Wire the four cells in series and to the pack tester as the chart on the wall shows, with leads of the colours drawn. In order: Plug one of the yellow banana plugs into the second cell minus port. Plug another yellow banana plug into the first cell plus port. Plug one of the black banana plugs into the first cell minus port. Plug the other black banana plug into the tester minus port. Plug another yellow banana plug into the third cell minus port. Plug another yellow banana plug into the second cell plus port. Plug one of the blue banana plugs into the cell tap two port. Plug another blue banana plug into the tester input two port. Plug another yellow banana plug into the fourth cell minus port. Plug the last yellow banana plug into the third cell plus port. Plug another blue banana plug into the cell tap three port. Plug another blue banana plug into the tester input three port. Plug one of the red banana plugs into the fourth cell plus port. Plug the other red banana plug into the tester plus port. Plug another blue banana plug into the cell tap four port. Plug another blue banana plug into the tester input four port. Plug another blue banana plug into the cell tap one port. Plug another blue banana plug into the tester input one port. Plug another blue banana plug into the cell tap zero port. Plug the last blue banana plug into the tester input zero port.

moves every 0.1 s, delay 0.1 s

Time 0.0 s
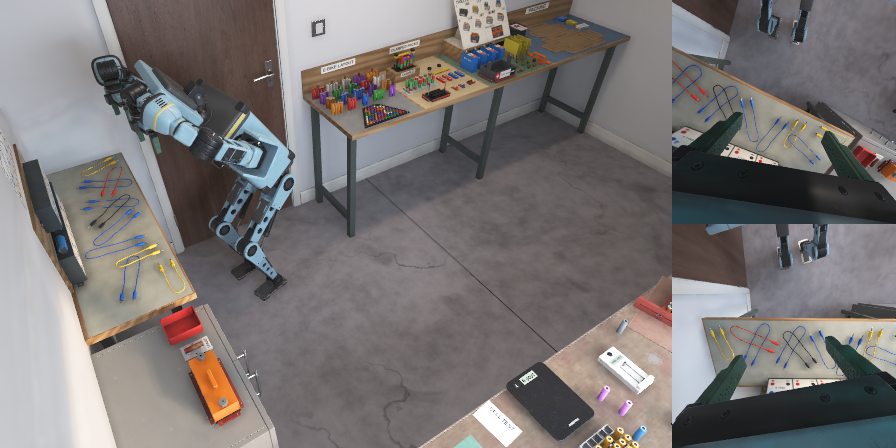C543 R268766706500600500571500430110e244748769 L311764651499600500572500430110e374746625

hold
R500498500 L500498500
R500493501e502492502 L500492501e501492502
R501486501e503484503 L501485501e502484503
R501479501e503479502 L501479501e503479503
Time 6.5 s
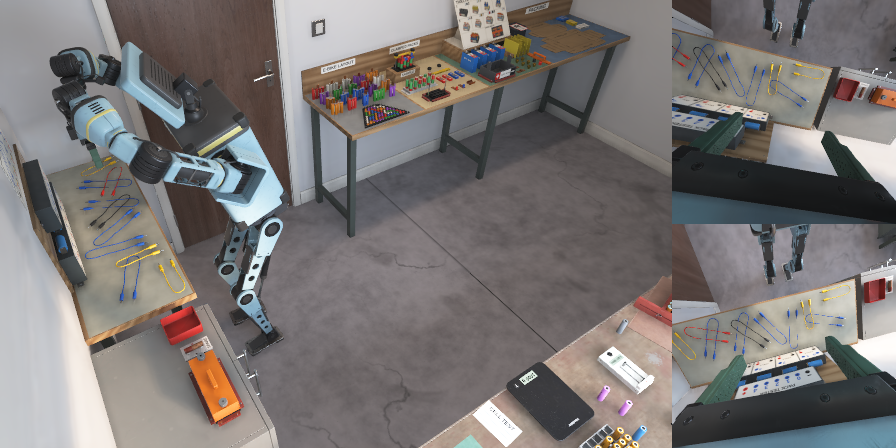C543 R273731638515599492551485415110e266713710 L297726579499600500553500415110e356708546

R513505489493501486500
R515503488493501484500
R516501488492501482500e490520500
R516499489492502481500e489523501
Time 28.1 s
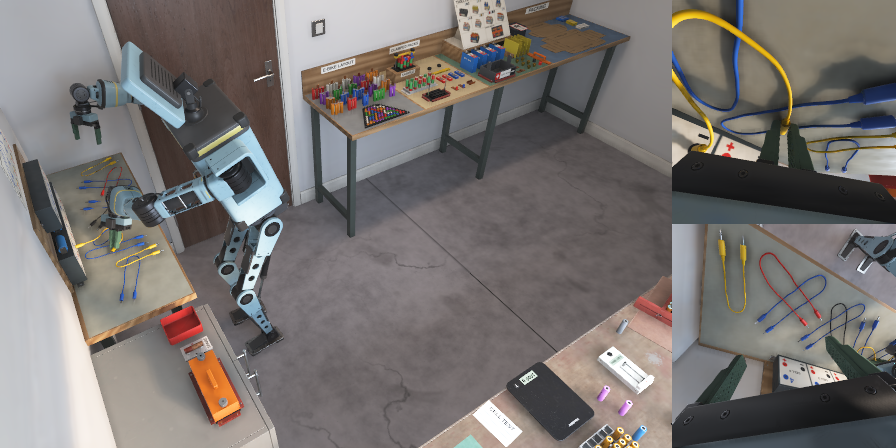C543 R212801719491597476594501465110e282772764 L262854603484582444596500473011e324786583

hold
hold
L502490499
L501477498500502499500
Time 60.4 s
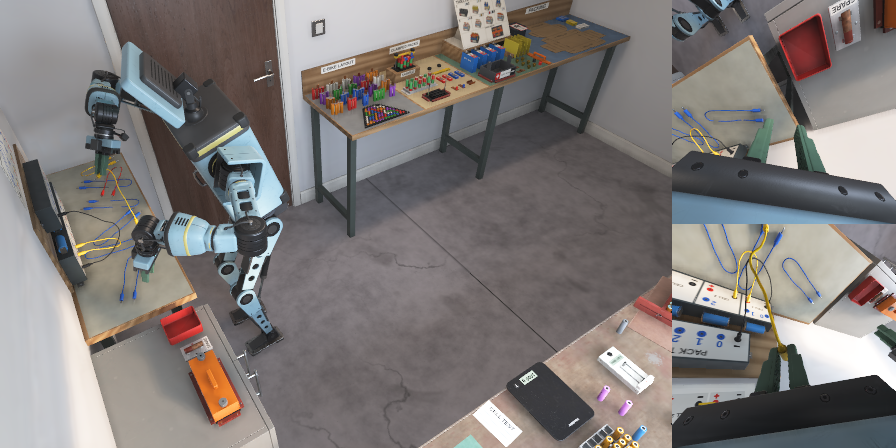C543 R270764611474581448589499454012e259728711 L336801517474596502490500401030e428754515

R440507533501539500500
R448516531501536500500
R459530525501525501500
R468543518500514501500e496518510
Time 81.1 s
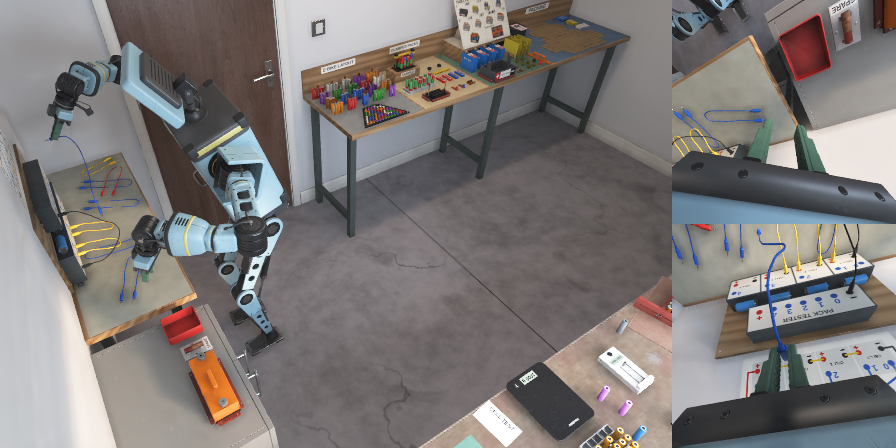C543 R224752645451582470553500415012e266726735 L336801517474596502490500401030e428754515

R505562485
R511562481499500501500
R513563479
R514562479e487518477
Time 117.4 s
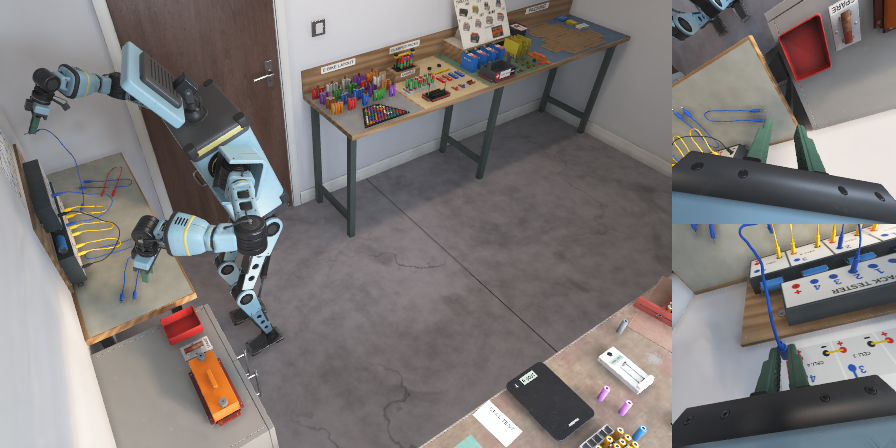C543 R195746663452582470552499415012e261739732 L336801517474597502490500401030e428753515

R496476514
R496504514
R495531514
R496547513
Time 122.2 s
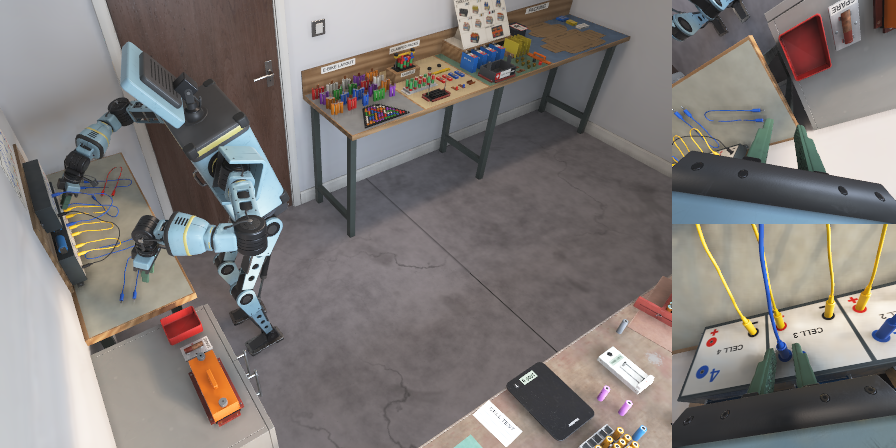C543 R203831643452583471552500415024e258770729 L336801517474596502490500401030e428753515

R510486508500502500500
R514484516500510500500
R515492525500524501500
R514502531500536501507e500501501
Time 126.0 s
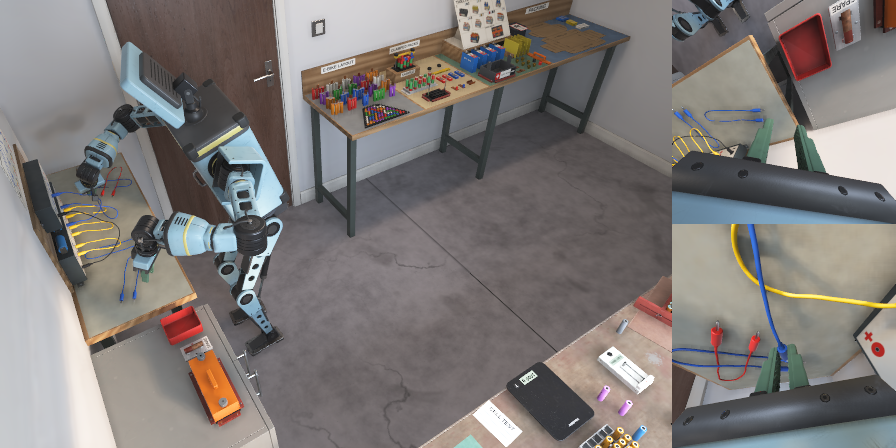C543 R211846685461583541426499432012e260778731 L336801518474596502490500401030e428753515

R506448472501485500500e495482498
R508449465501481500500e494482493
R508450460500478500500
R509451458500472499500
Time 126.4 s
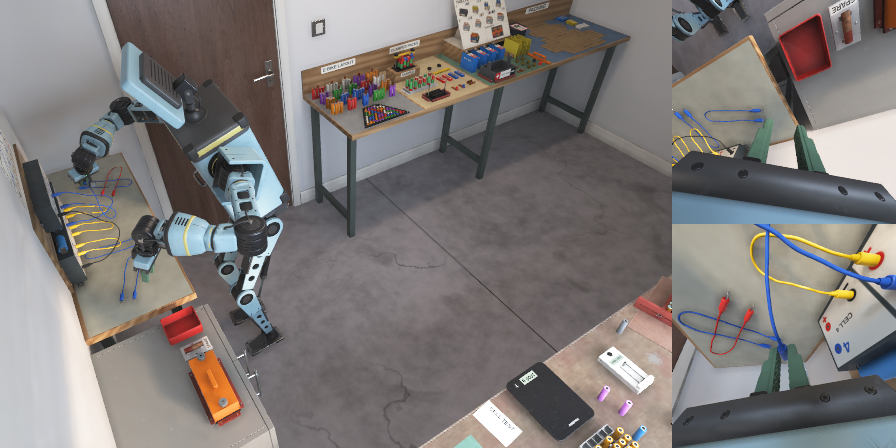C543 R213823675454582533442500419012e258769730 L336801517474596502490500401030e428753515

R509454458500468499500
R509455458500463500500
R510456458500459500500e500480502
R510459459500458500500e501481504
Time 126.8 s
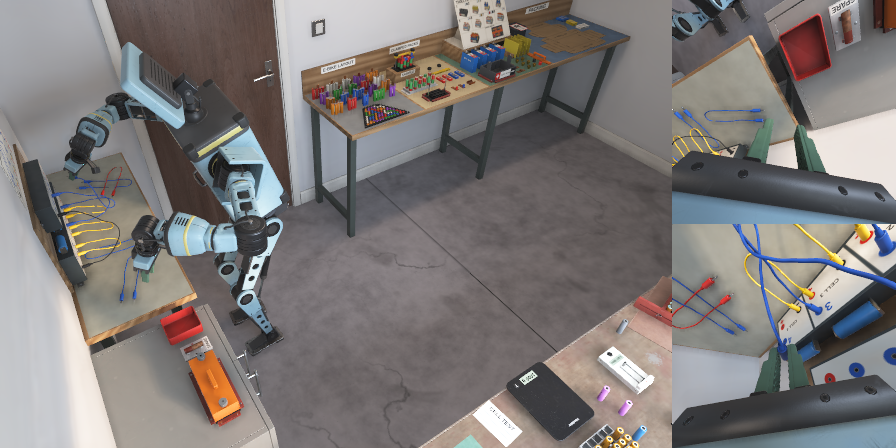C543 R217803656444582509485500401012e257762728 L336801517474596502490500401030e428753515

R508466461499459499500e501487502
R503485465500465499500e499496498
R497504472500475500500
R494519481500486500500
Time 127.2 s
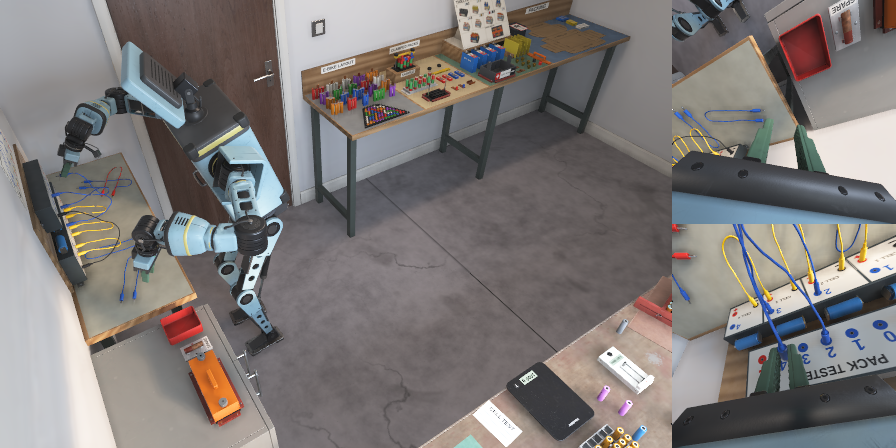C543 R220789640449583476542500409012e257756728 L337801517474596502490500401030e428753515

R493522490
R495516497
hold
hold
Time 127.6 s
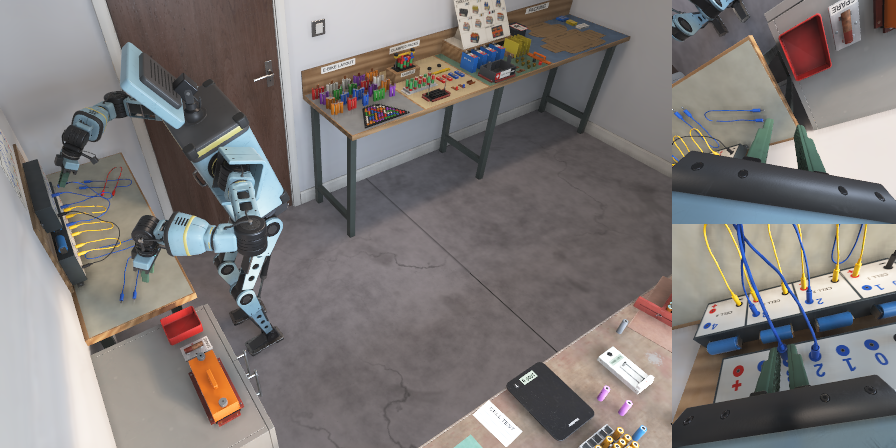C543 R218797634452583470553500415012e256760726 L336801517474596502490500401030e428753515

hold
R497502498
R495503496
R494502495500499501500
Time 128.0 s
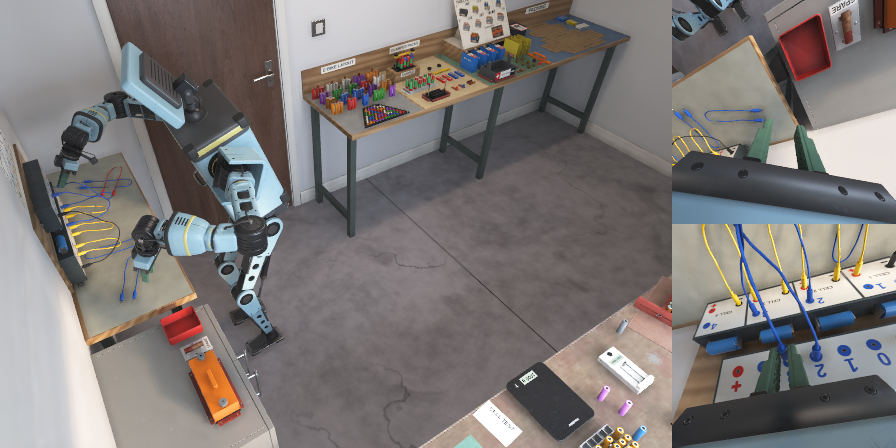C543 R217797634452583470552500415012e256760726 L337801517474596502490500401030e428753515

R495501497
R497501498499500500500
R498501499
R497501498
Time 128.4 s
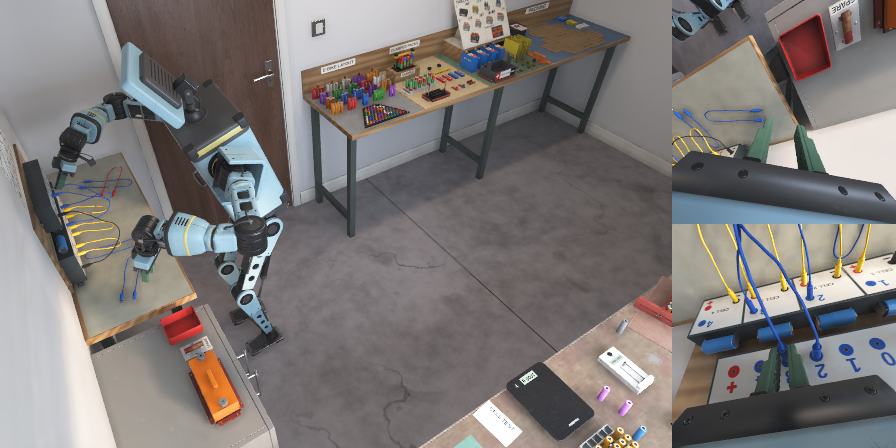C543 R215798633452582470553500415012e255761725 L337801517474596502490500401030e428753515

R495500497
R491500494
R487500492500500501500
R486500492
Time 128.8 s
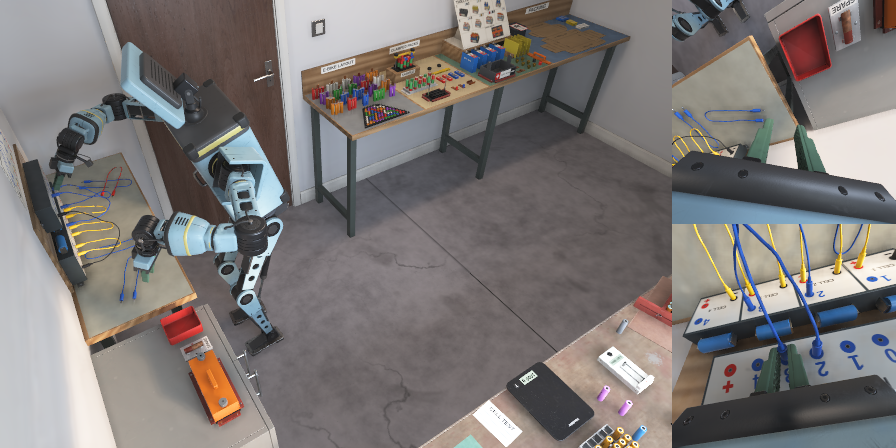C543 R213798631452582470553500415012e255761723 L337801518474596502490500401030e428753515

R487500492
R489500494499500502500
R490500495
R494500497498500502500
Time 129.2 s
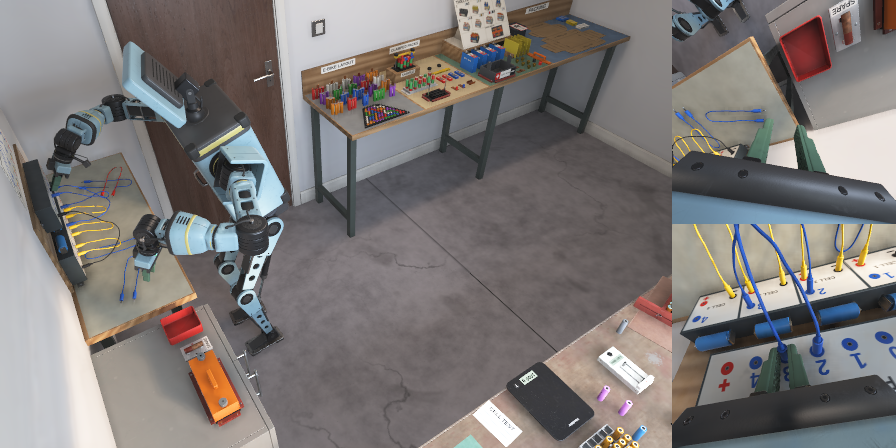C543 R211798631453583471553500415012e254761720 L337801518474596502490500401030e428753515

R499500500499500501500
R500500500
hold
hold
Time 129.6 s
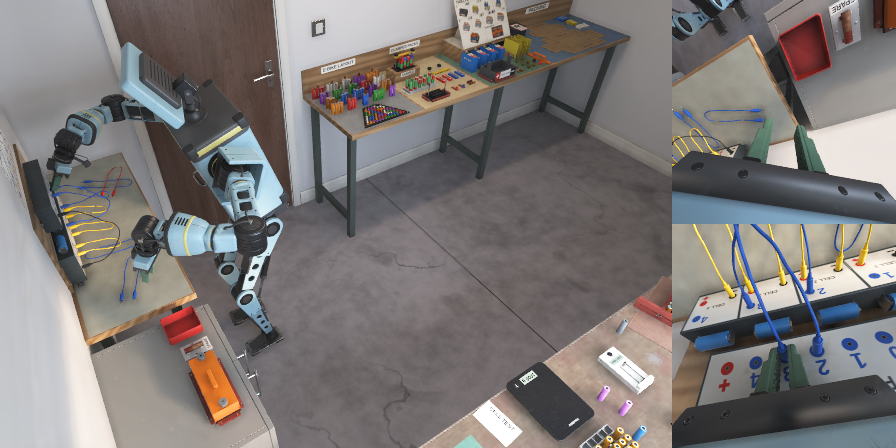C543 R211798631452583470553500415012e255761721 L336801517474596502490500401030e428753515

R499500500500500501511
Re500496501
hold
R500500500
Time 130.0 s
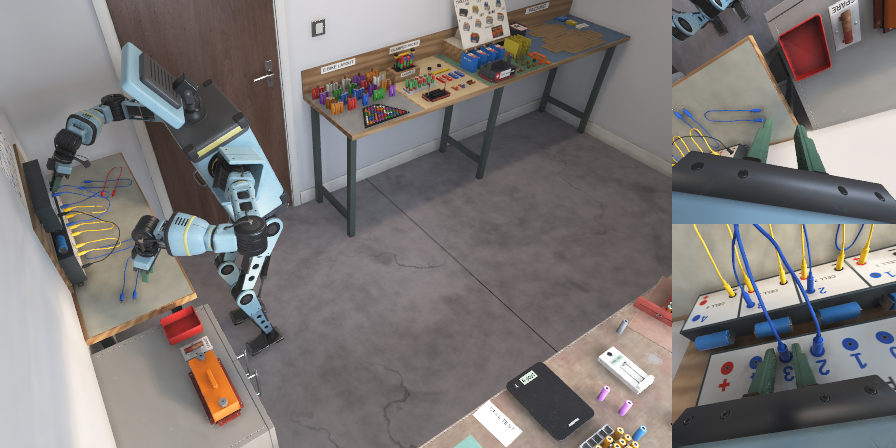C543 R211798631452582470553500415023e255761721 L336801517474596502490500401030e428753515

R502499501
R507491505
R513485513499497500500
R512496528499489500500
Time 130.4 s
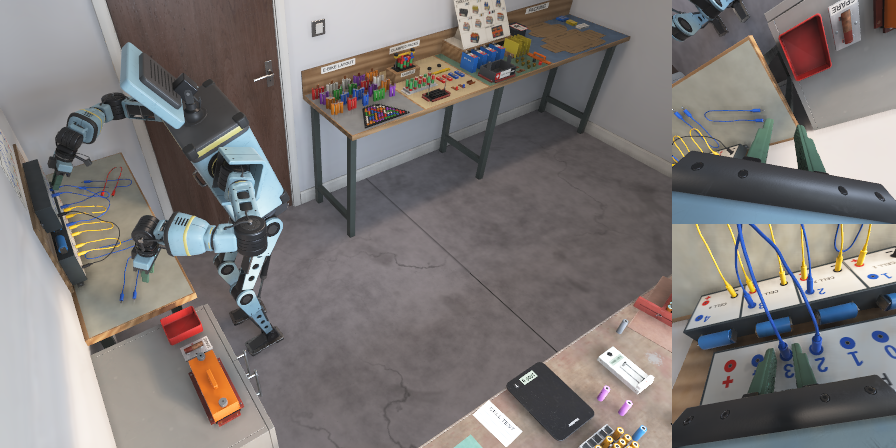C543 R214794633452582469554500416023e255759725 L336801517474596502490500401030e428753515

R508515542500481500507
R504529550501476500500
R502533552500473500500
R502534550500473499500
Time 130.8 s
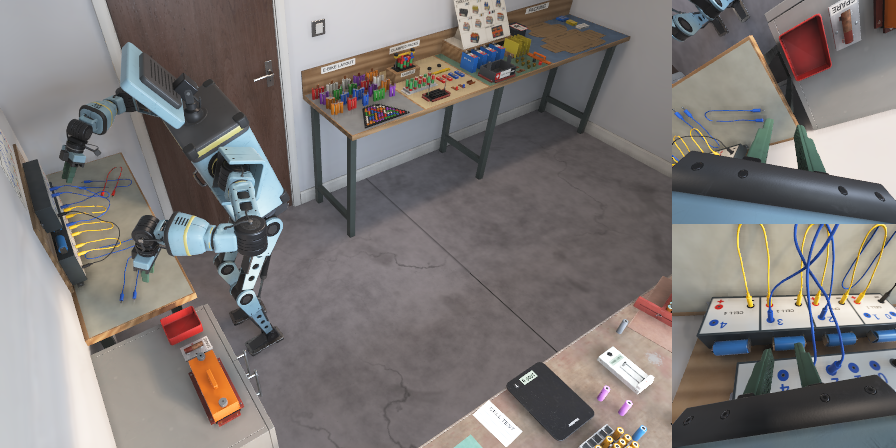C543 R216802650462582457575501434030e263762742 L336801518474596502490500401030e428753515

R502533548500474500500
R501533546500475500500
R500532546500476500500
R501532546500476500500
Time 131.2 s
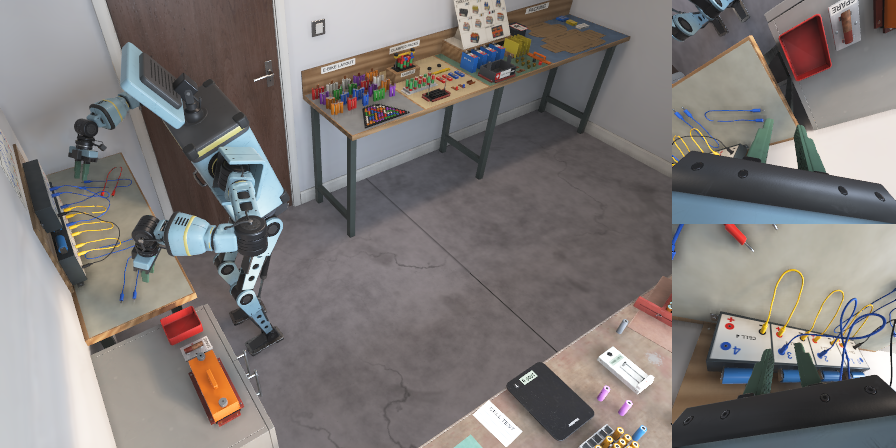C543 R217817671481582446594500466030e275763759 L337801517474596502490500401030e428753515

R502533545500476501500
R502534544500476501500
R502535541500477500500
R502535532500481500500
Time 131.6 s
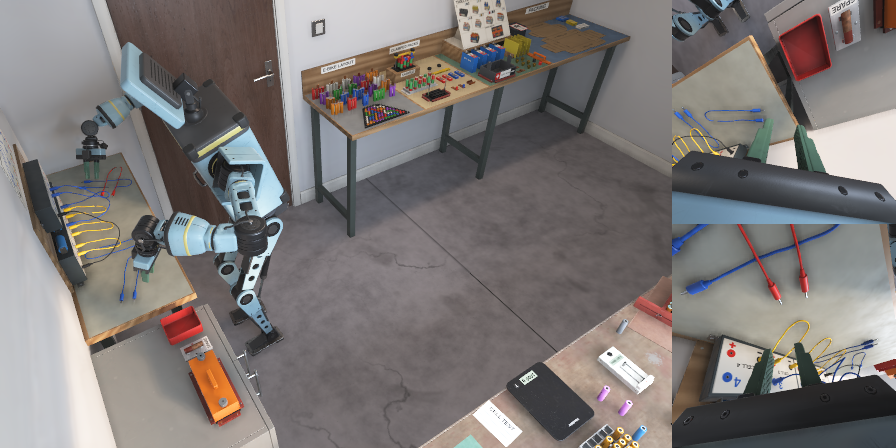C543 R218833692502582443600501504030e279765763 L337801517474596502490500401030e428753515

R502533515500489500500
R501526501e493506492
R500514497
hold
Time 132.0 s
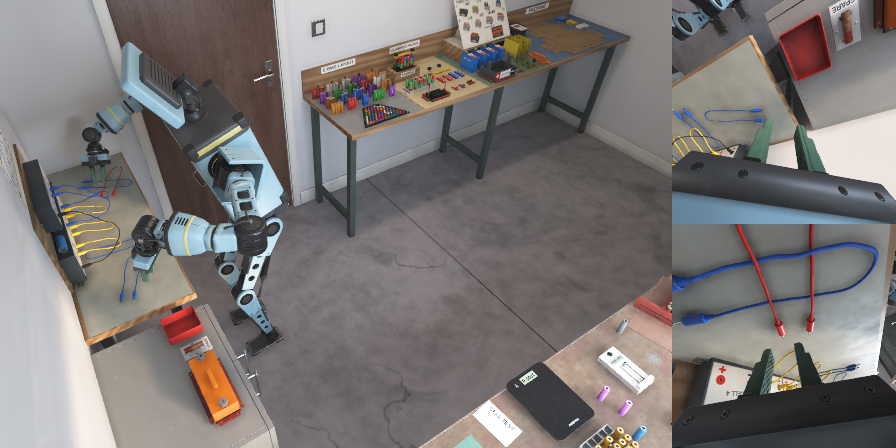C543 R218843696507582443599501514030e277768760 L336801517474596502490500401030e428753515

hold
hold
R500508497
R500517494500499500500
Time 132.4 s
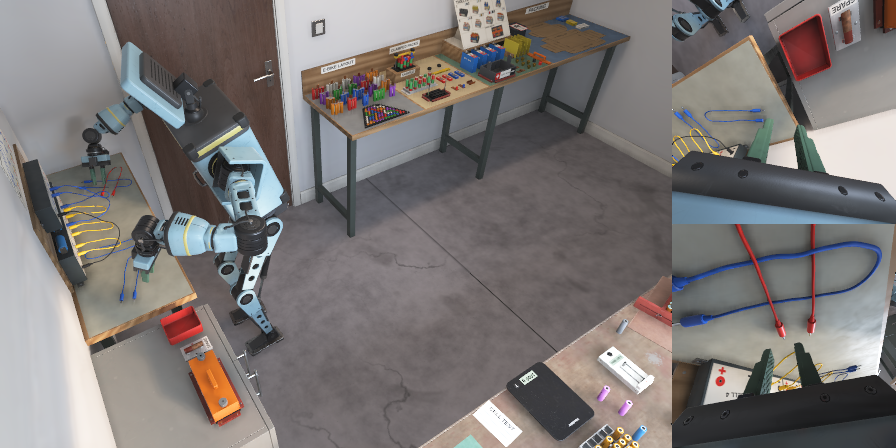C543 R218844696507582443599501513030e277768760 L337801517474596502490500401030e428753515

R500522494
R499521497
R500518499
R501514500
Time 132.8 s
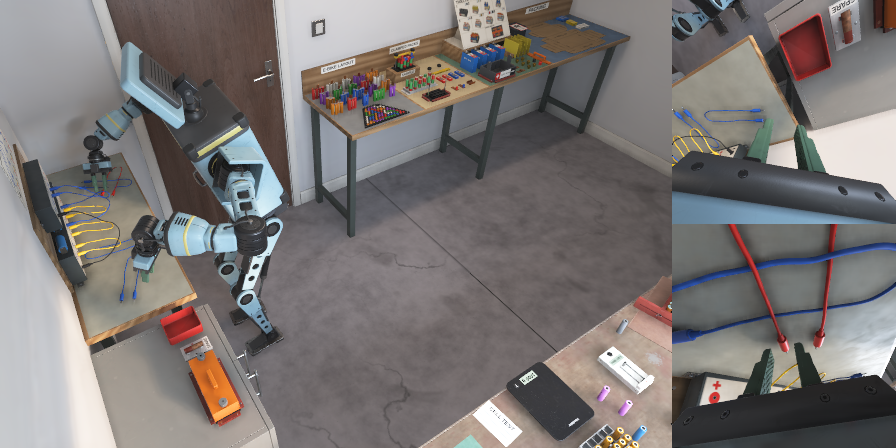C543 R218853693508582444599501514030e274772757 L336801517474596502490500401030e428753515

R500507500
hold
hold
R500502500501500501470
hold
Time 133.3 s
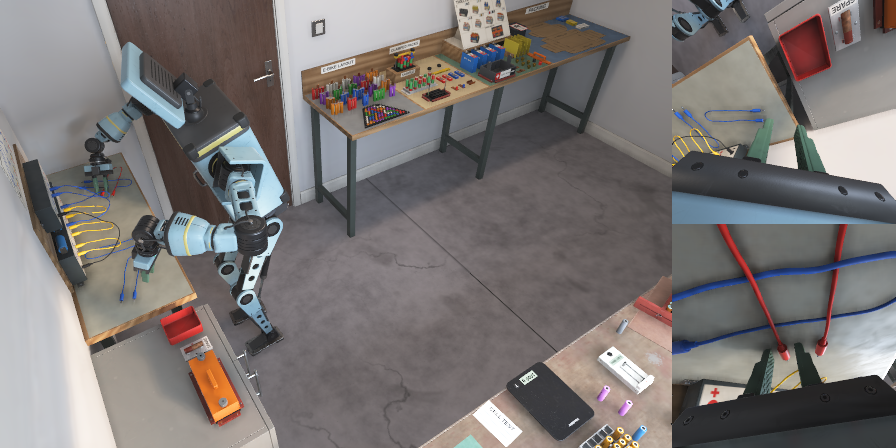C543 R218855694508582443599501514030e274773756 L337801517474596502490500401030e428753515

hold
hold
hold
hold
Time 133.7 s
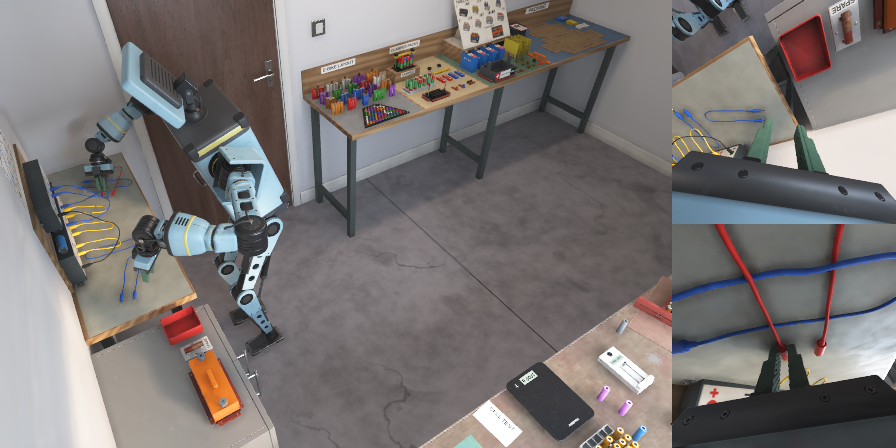C543 R218855694507582444599501515012e274773756 L337801517474596502490500401030e428753515

R499491499
R499478499500501500500
R499458499500502500500
R500444499500505500500
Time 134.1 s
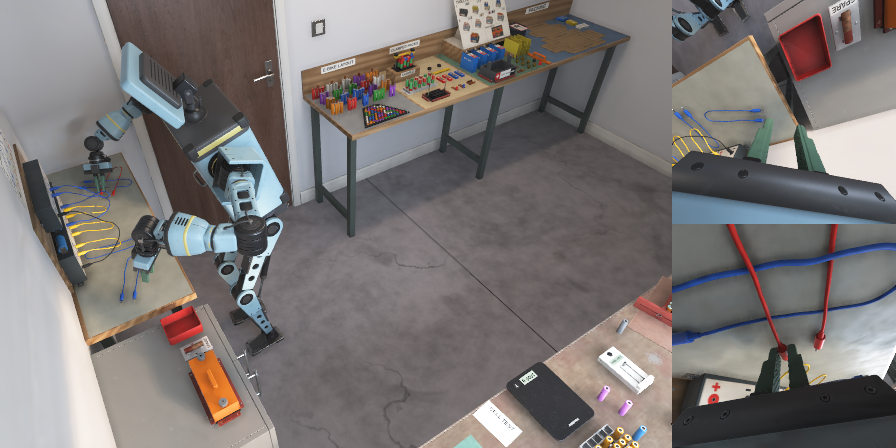C543 R218851693507583444599501514012e275771757 L336801517474596502490500401030e428753515

R500438498500511500500
R501438497500517500500
R501438496499520500500
R501437496498521500500
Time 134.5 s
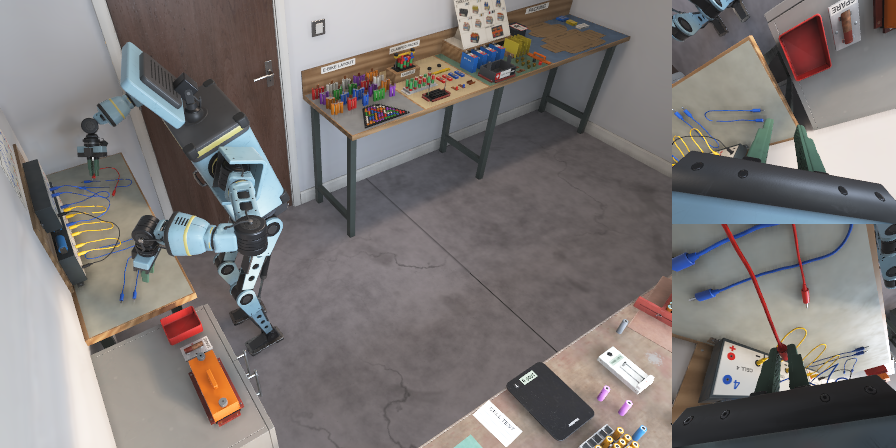C543 R218826693498583444600502498012e282762765 L337801517474596502490500401030e428753515

R501438497496521500500
R500437498495522501500
R501437499494522502500
R501436499494522502500e511496508
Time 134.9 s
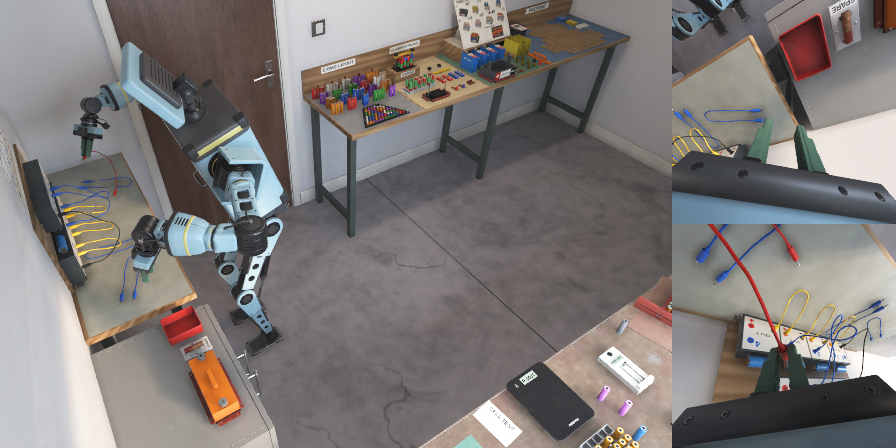C543 R219799691479580443594502467012e290756771 L337801517474596502490500401030e428753515

R501437500494521502500
R500437500494521503500
R499436502495522504500
R498437503496522504500
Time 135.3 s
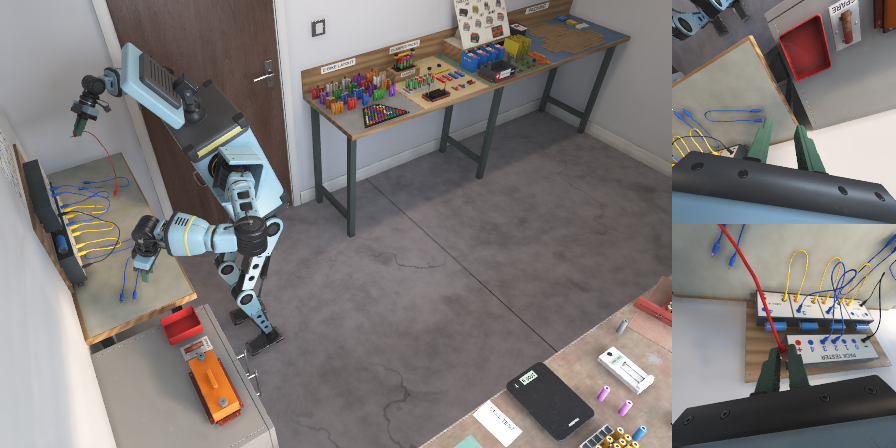C543 R219771691458573447579501439012e293755773 L336801517474596502490500401030e428753515

R498437500496520504500
R499439496496518505500e472495480
R503448489496513504500e471491477
R507458483497507503500e474489478
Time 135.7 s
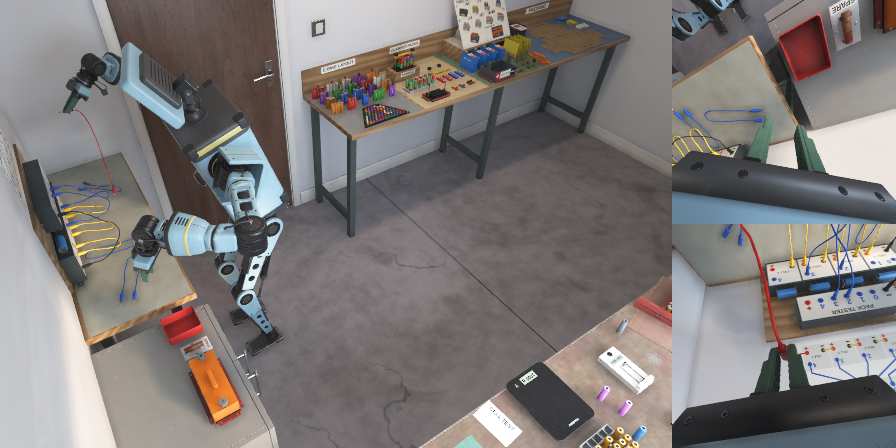C543 R219744692439567458558501419012e284753767 L337801517474596502490500401030e428753515

R510477478499503502500
R511492477
R512504476
R512514477501499499500
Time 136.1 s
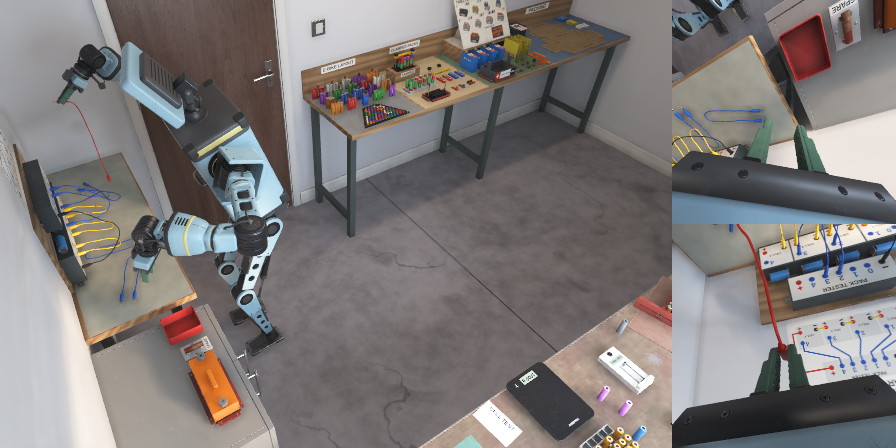C543 R223733683434564461552501415012e275750759 L336801517474596502490500401030e428753515

R512530477502499497500
R511544478502500496500
R508555482502500496500
R504561488503499495500
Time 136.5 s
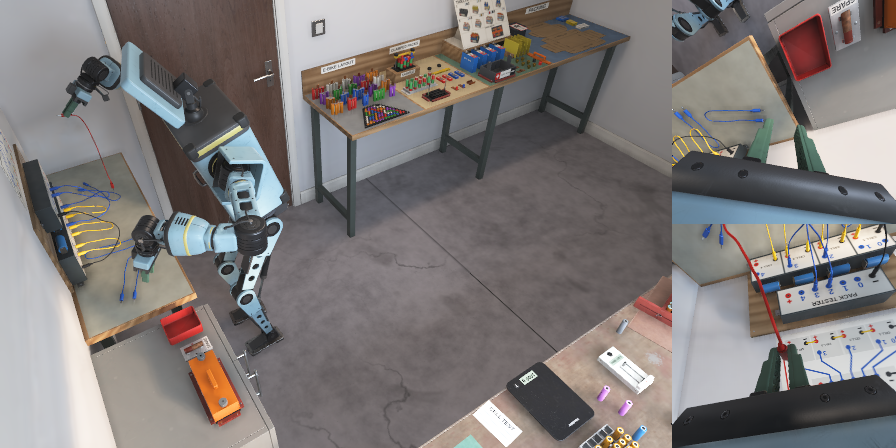C543 R228744673436567462552501415012e273752756 L337801517474596502490500401030e428753515

R496564495503499494500
R488564501503500494500
R481563506503500495500
R477563508503500495500
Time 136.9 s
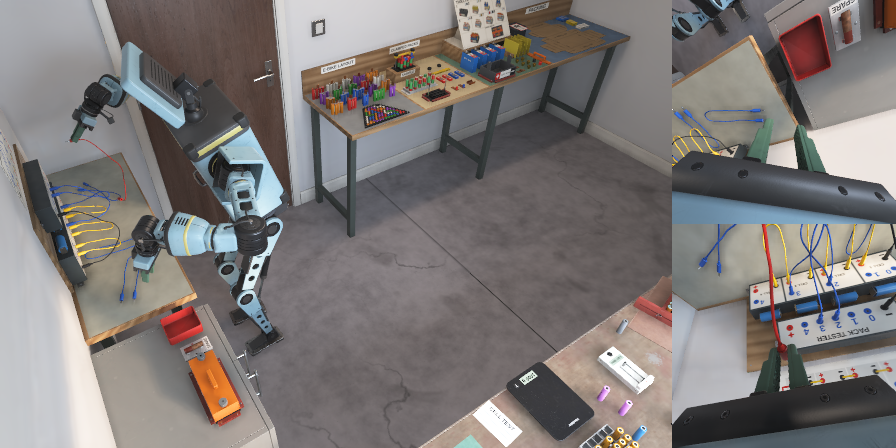C543 R226771670442573465553501415012e276757760 L337801517474596502490500401030e428753515

R475563509503500495500e503507503
R475562510503500495500e500507500
R474562510503500495500e496510496
R475564509503500496500e493513492
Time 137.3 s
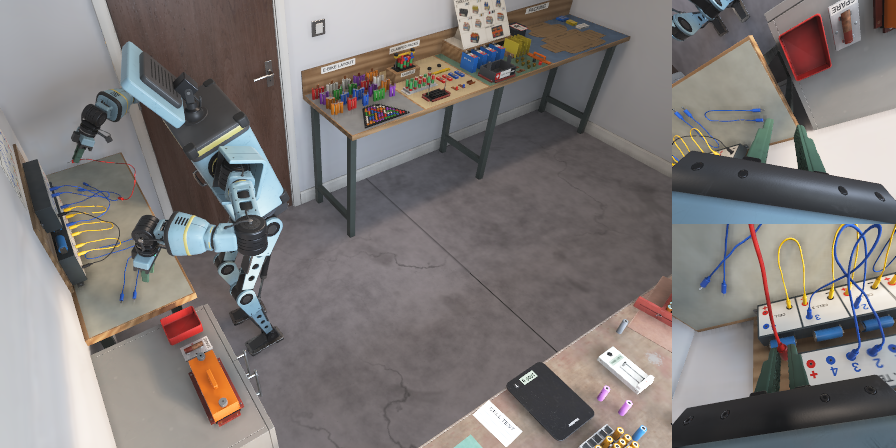C543 R214802674449580468553500415012e276762760 L337801517474596502490500401030e428753515

R475562508
R475559508
R479553507500500500500
R482542505
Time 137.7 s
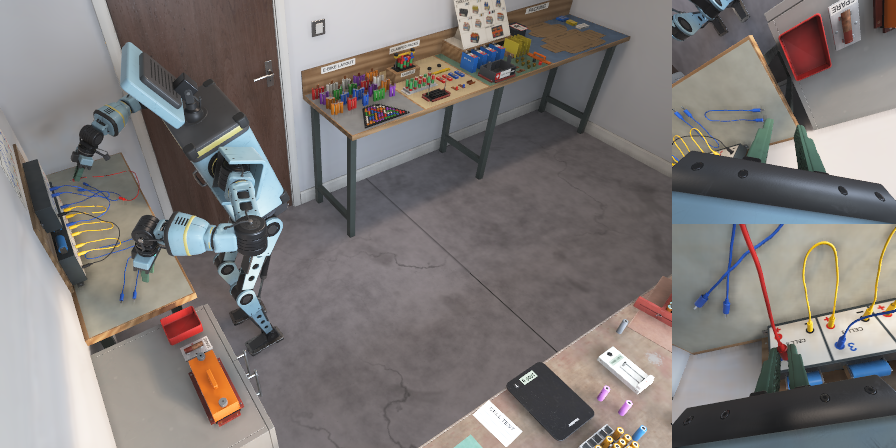C543 R205825678451582470553501415012e274767757 L337801517474596502490500401030e428753515

R481533497
R478526489500500500500
R481519488
R487513492
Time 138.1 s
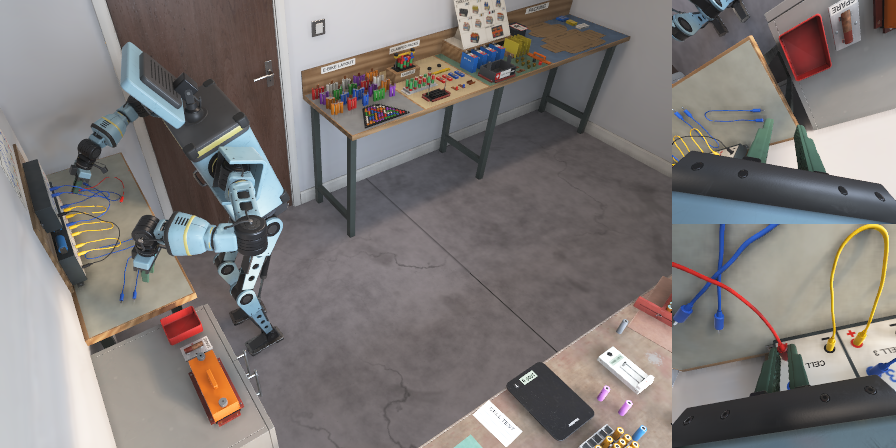C543 R196841677451582470553501415012e270774751 L337801518474596502490500401030e428753515

R494506497
hold
hold
hold
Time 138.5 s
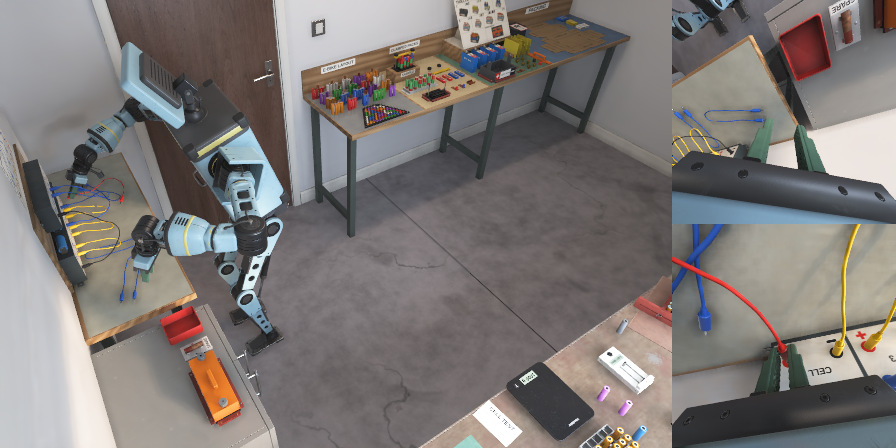C543 R193844675451582470553501415012e268776747 L337801517474596502490500401030e428753515

R496501498
R493501496500501499500
R493501496
R495501497
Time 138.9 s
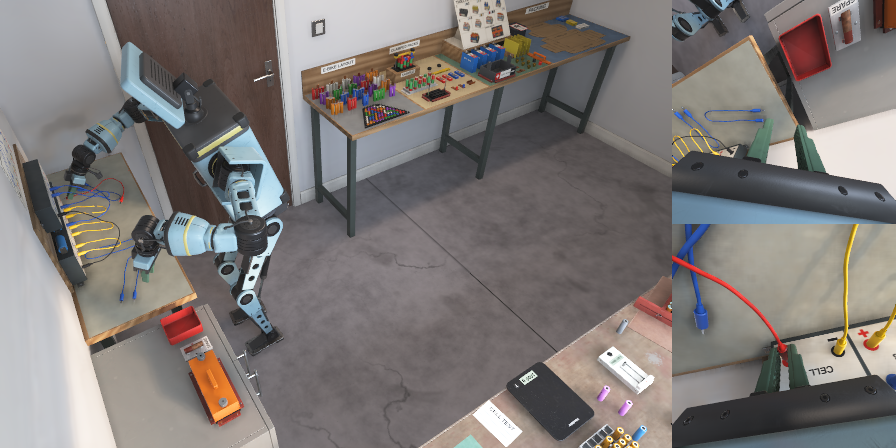C543 R191845674451582470552500415012e267777745 L336801517474596502490500401030e428753515

R497501499
R497501499
R496501498
R495500496
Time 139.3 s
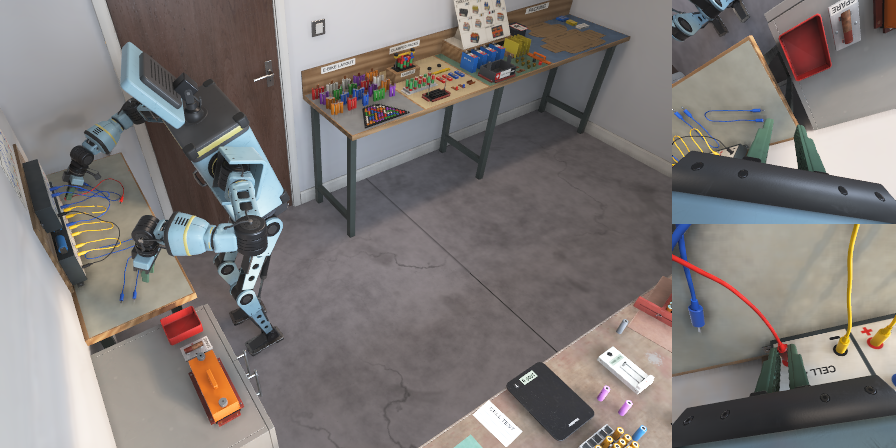C543 R189845673451582470552500415012e266777744 L337801517474596502490500401030e428753515

R491499494500500501500
R487499492499500501500e494500489
R486499492
R487499492499500502500
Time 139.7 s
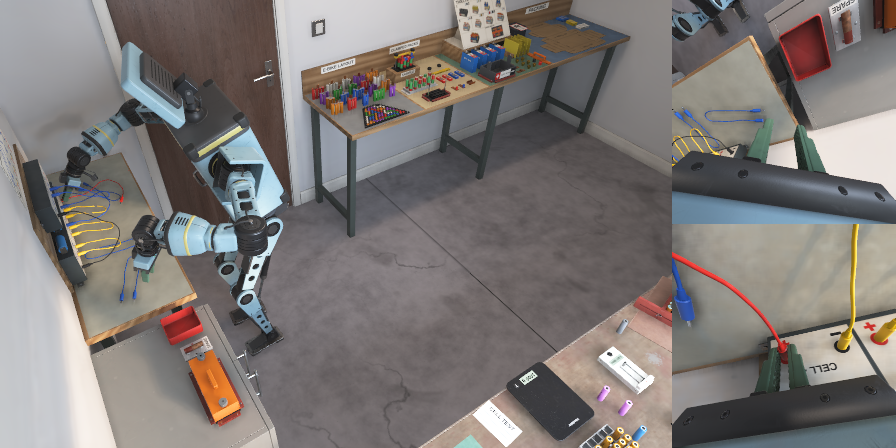C543 R186845671452582470552500415012e265778741 L337801518474596502490500401030e428753515

R489499494
R490499495
R495499498499501502500
R499499500499501501500
